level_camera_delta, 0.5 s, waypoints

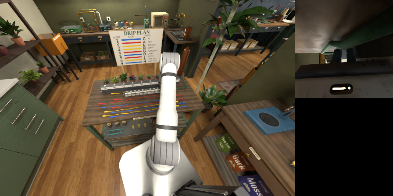R 265 704 780, 60 64 49, -63 0 78, 12. Base. Head -26 49. Camera 719, 0 75 66, 100 0 0

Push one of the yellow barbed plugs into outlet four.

R478440493499515526488 B500500500
